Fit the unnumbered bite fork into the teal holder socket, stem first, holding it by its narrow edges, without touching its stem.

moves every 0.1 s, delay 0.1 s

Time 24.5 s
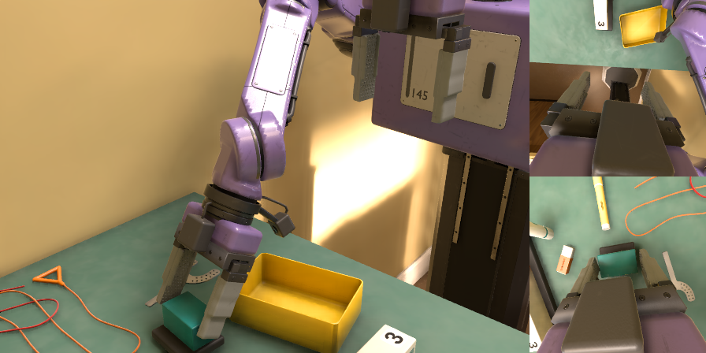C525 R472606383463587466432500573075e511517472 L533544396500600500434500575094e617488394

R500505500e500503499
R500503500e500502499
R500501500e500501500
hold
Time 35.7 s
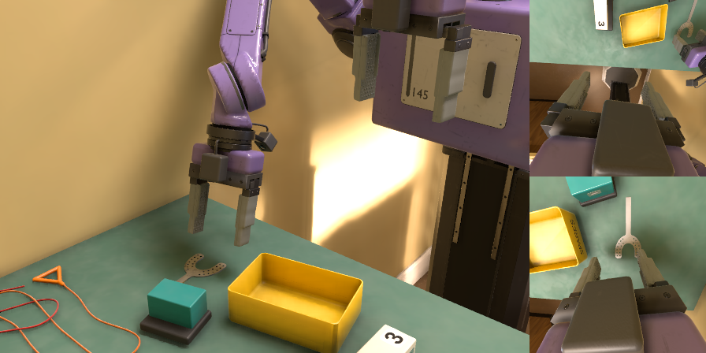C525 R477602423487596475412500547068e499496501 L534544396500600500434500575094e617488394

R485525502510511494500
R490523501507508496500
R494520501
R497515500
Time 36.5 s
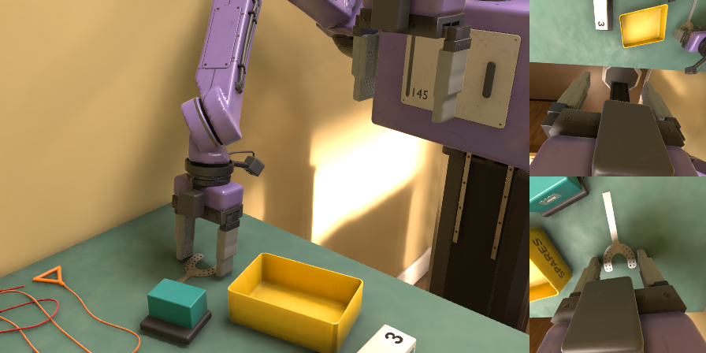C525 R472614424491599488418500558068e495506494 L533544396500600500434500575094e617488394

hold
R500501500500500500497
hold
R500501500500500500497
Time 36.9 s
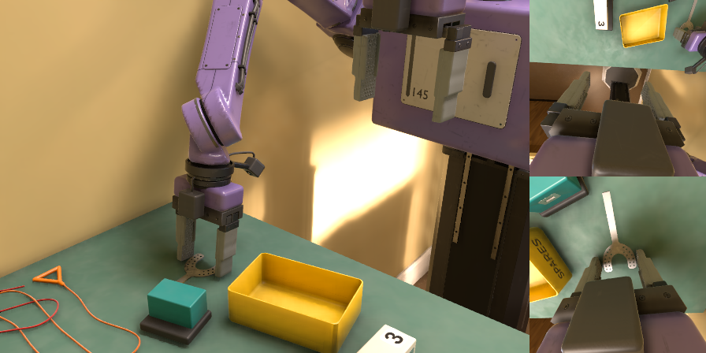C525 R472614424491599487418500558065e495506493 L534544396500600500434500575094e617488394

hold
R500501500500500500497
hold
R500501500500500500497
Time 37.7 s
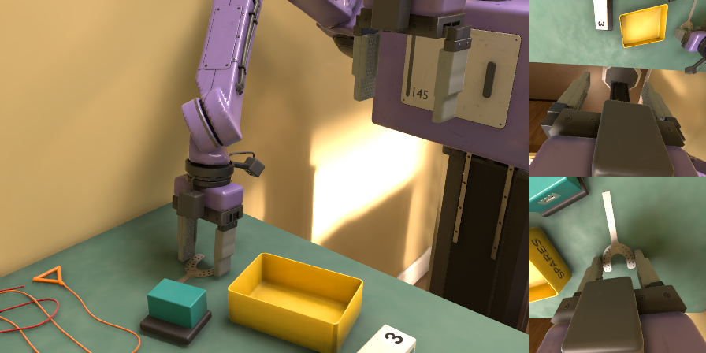C525 R472614424491599488418500558060e495506493 L534544396500600500434500575094e617488394

hold
hold
hold
hold
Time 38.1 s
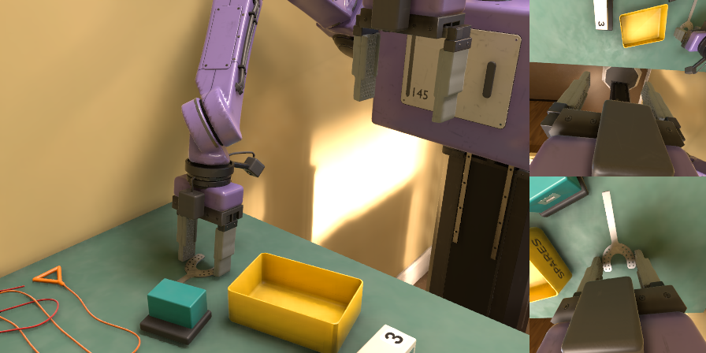C525 R472614424491599488418500558060e495506493 L534544396500600500434500575094e617488394

R500501500500500500504
hold
R500500500
R500498500
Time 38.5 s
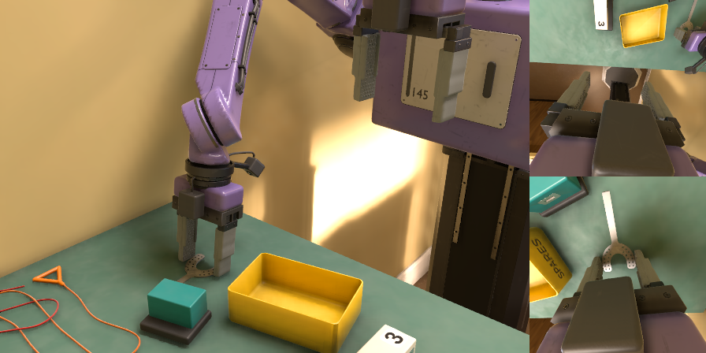C525 R472614424491599488418500558059e495506493 L534544396500600500434500575094e617488394

R500495501
R501490501
R502482502500499500500
R504475502500497500500
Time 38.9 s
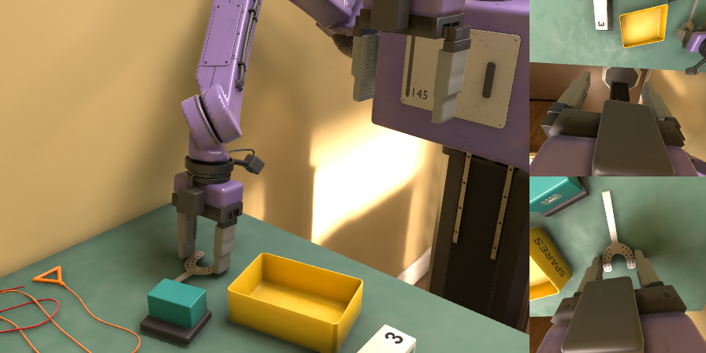C525 R472612424491599488418500558059e495506494 L533544396500600500434500575094e617488394

R507469502500492500500
R511467502500488500500e499486519
R516473498500486500500
R518482494500486500500
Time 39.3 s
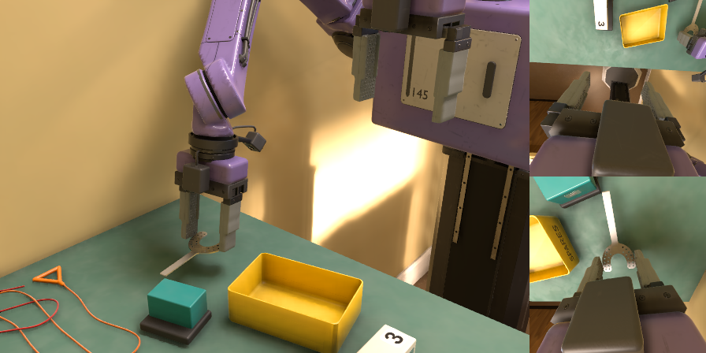C525 R475603425492599487414500551059e496501498 L533544396500600500434500575094e617488394

R517491492500489500500
R514497492500492500500
R510499494
R506500496
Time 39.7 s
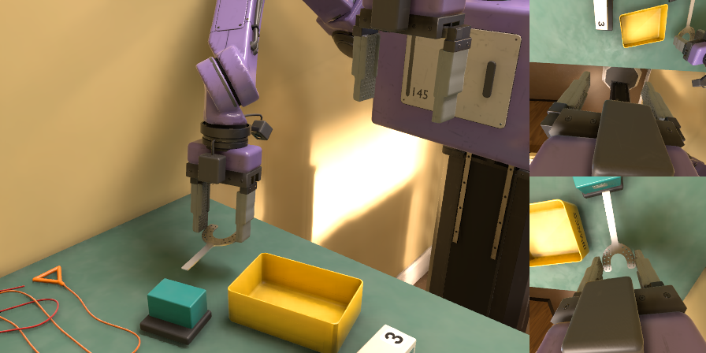C525 R480600422494599486408500540059e496499500 L533544396500600500434500575094e617488394

hold
hold
hold
hold
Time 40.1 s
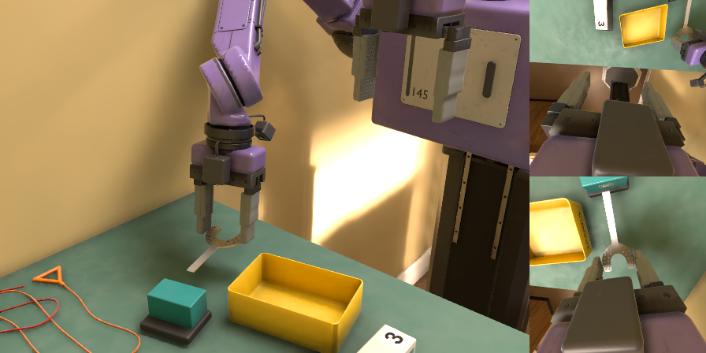C525 R481600422494599486408500539059e496500499 L533544396500600500434500575094e617488394

hold
hold
hold
hold
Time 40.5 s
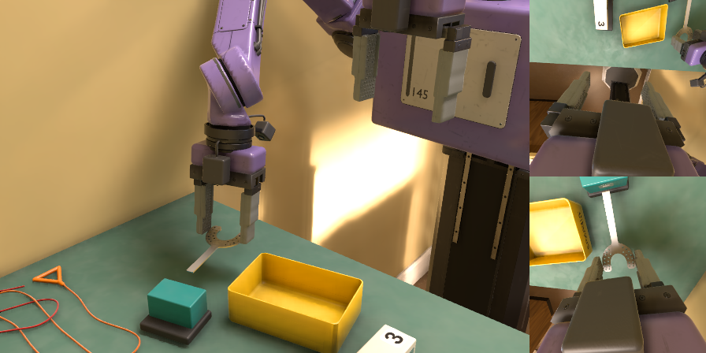C525 R481600422494599486408500539059e496500499 L533544396500600500434500575094e617488394

R500506500
R500512500
R499517499
R499516498500499500500
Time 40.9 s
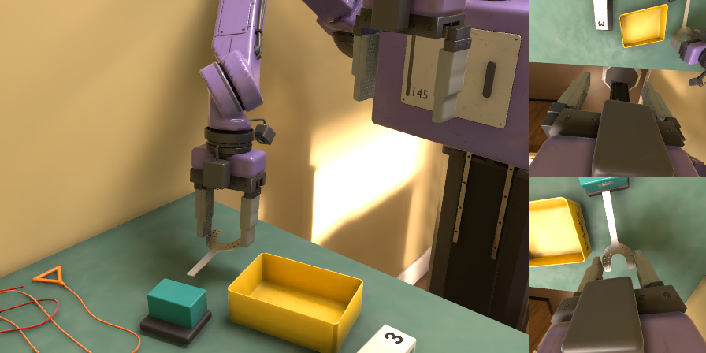C525 R481602422494599486408500539059e496500498 L533544396500600500434500575094e617488394

R498512496
R498507496
R498502495500500500500
R499500496
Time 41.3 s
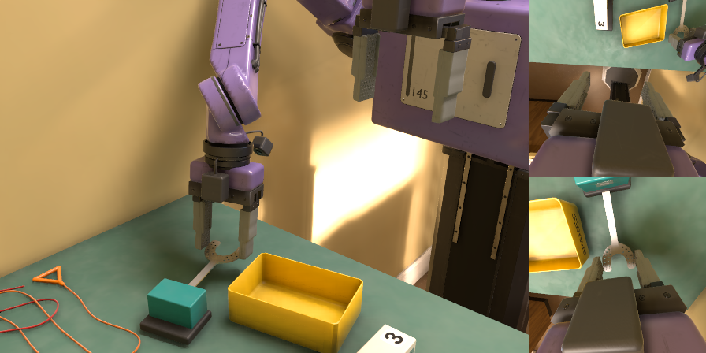C525 R480606421494599486408500538059e496503496 L533544396500600500434500575094e617488394

hold
hold
hold
R499500498
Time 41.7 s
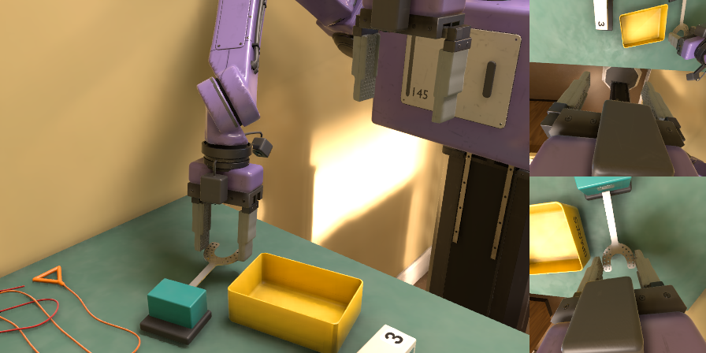C525 R480606420494599486408500538059e496503495 L533544396500600500434500575094e617488394

R498500497
R498500496
R498499496
R498499496
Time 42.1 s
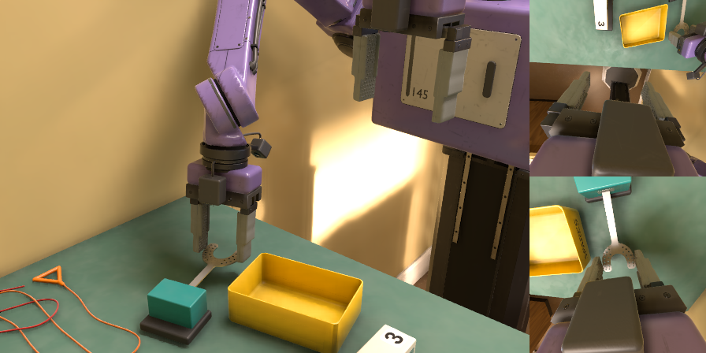C525 R480606419494599486408500538059e495504495 L533544396500600500434500575094e617488394

R498499496
R498500495
R498500494
hold
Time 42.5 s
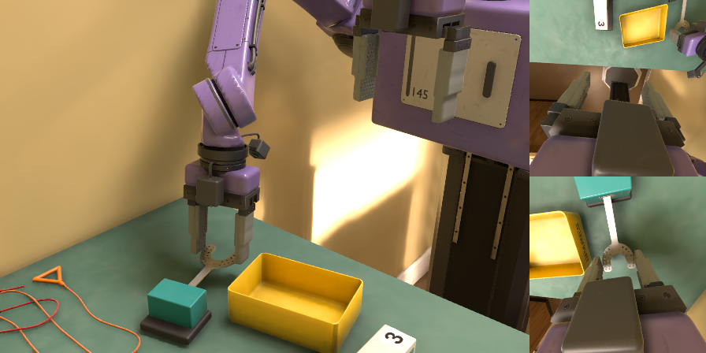C525 R479605417494599486408500538059e495505494 L533544396500600500434500575094e617488394

R499500497
hold
hold
hold
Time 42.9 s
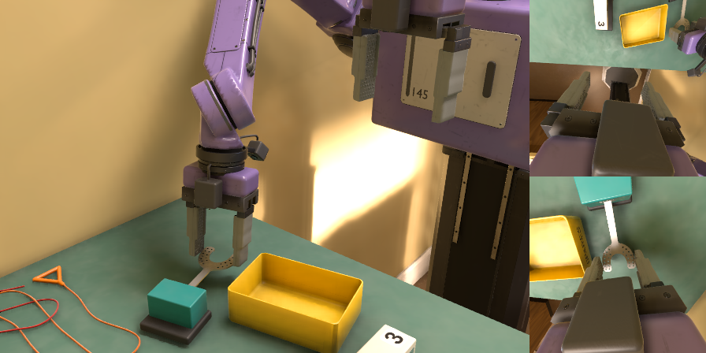C525 R479606416494599486408500539059e495505493 L533544396500600500434500575094e617488394

R499500497
R497500493
R496500490
R495500489
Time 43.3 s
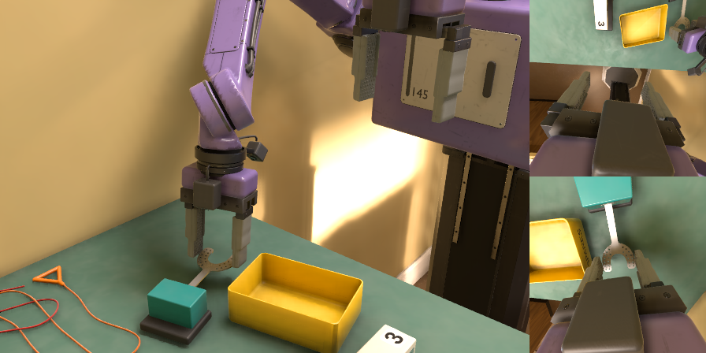C525 R478606415494599486408500539059e495506493 L533544396500600500434500575094e617488394

R496500490
R496499492
R498499494
R498499496
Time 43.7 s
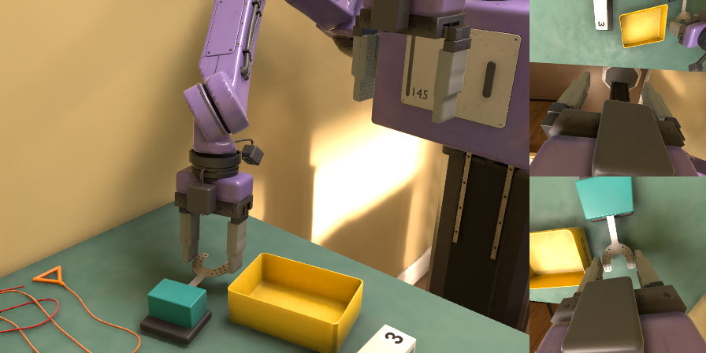C525 R477606412494599486408500538059e495508491 L533544396500600500434500575094e617488394

R499500497
hold
hold
hold
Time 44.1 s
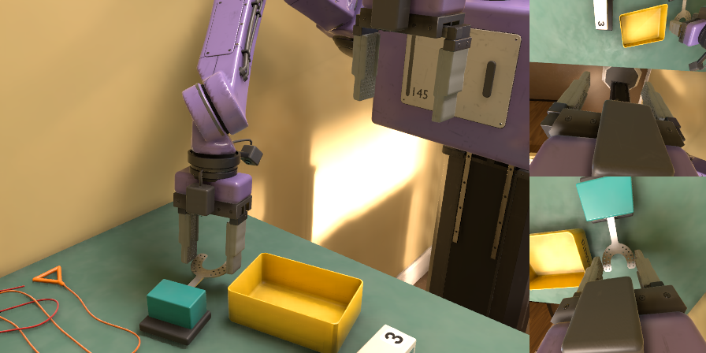C525 R477606412494599486408500538059e495509490 L533544396500600500434500575094e617488394

hold
R500500499500500500511
hold
R500500499
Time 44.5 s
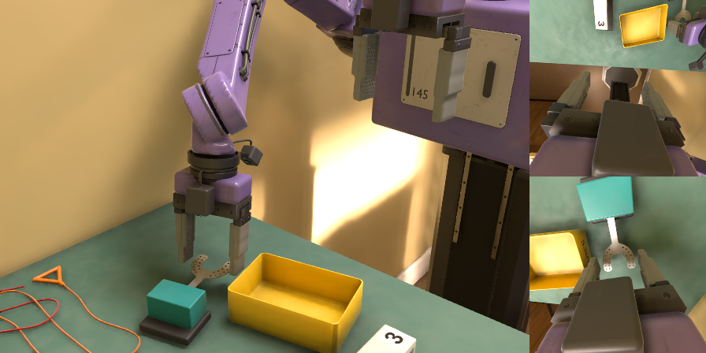C525 R476606412494599486408500538070e495509490 L533544396500600500434500575094e617488394

hold
R500495500
R500488501
R500476500
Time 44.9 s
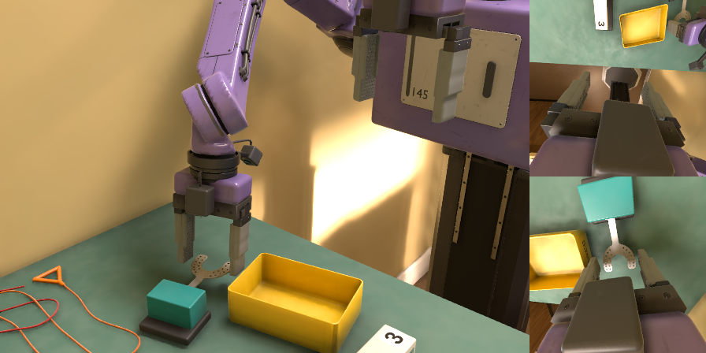C525 R477605411494599486408500538070e495509490 L533544396500600500434500575094e617488394

R500463500e503485512
R500456500e503484513
R500456501
R500462500500500500524
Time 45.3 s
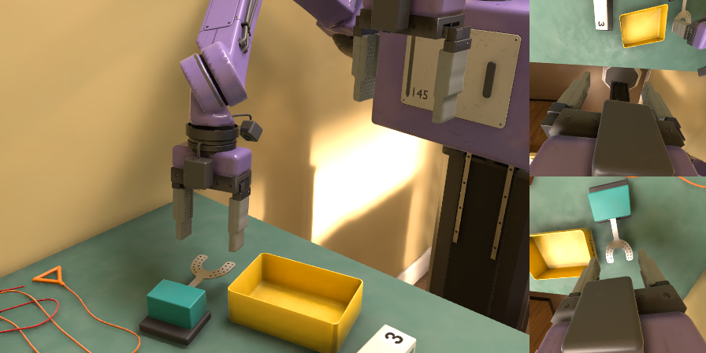C525 R477594411494599486408500538070e496505493 L533544396500600500434500575094e617488394

R500471500
R500481500
R500489500
hold
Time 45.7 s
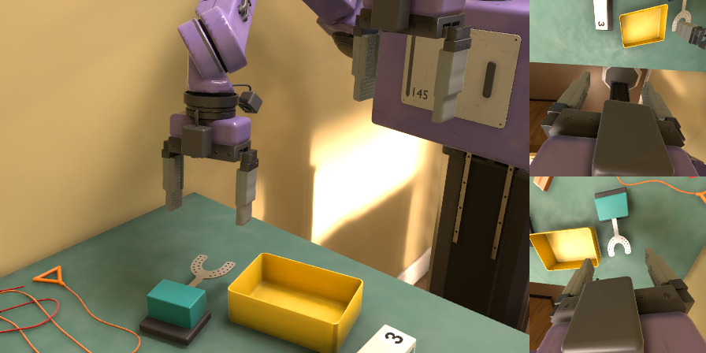C525 R476585411494599486408500539094e497501495 L533544396500600500434500575094e617488394

hold
hold
hold
hold
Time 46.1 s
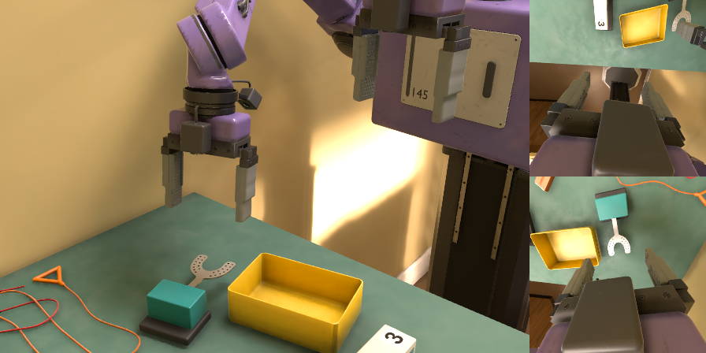C525 R476584411494599486408500539094e498501496 L533544396500600500434500575094e617488394

hold
hold
hold
hold
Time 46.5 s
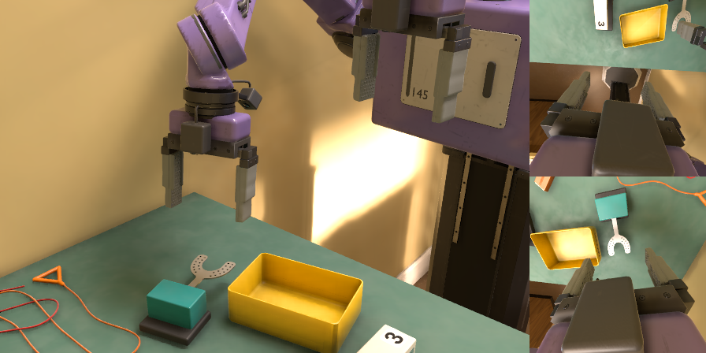C525 R476584411494599486408500539094e498501496 L533544396500600500434500575094e617488394

hold
hold
hold
hold
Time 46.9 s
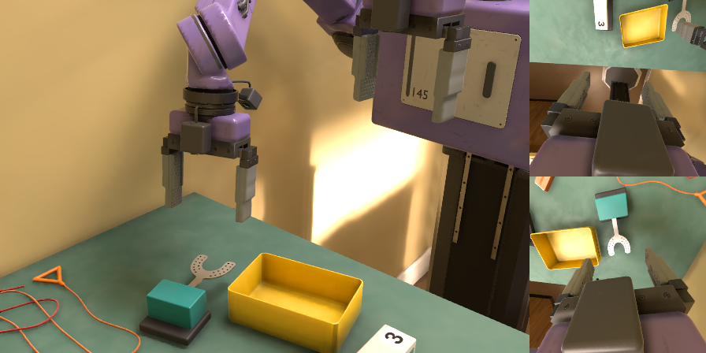C525 R476584411494599486408500539094e498501496 L533544396500600500434500575094e617488394

hold
hold
hold
hold
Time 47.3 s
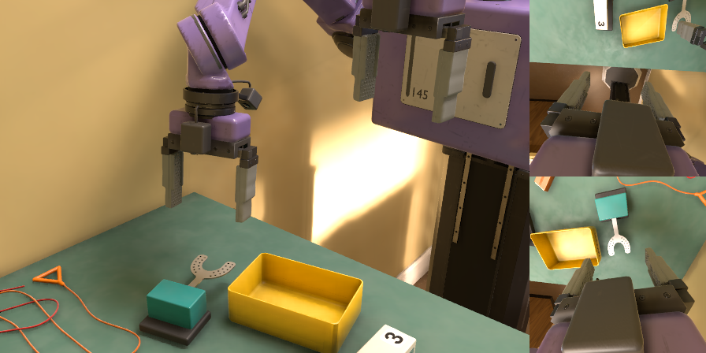C525 R476584411494599486408500539094e498501496 L533544396500600500434500575094e617488394

hold
hold
hold
hold
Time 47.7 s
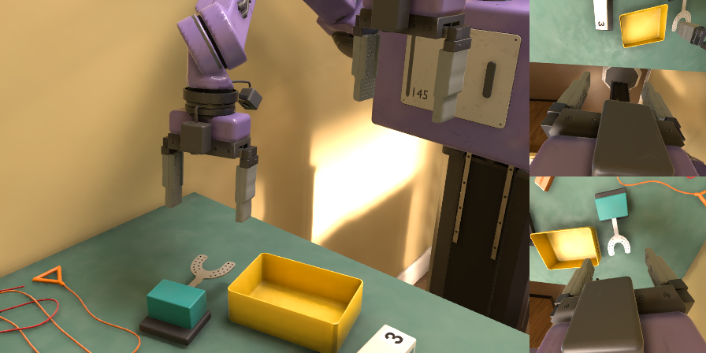C525 R476584411494599486408500539094e498501496 L533544396500600500434500575094e617488394

done
